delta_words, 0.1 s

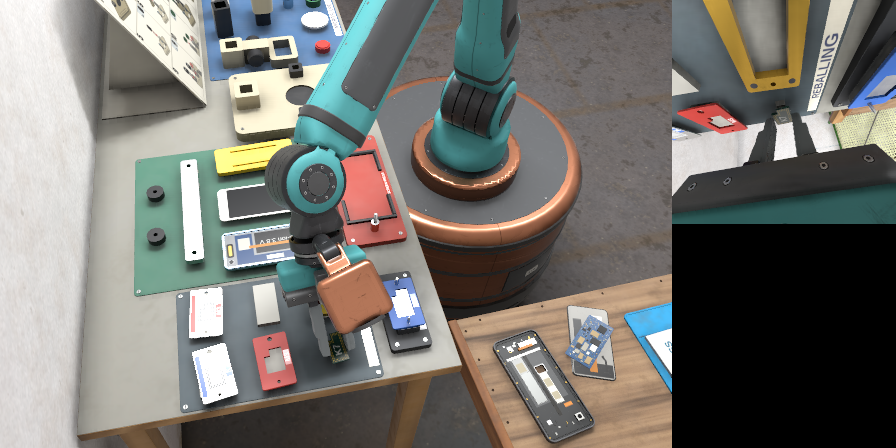R 4 742 391, 18 79 -58, 96 0 29, 23. Camera 772, 0 78 62, 100 0 0

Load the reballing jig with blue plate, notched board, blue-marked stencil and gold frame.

R right 14 up 36 away 9 cw 1 close 4
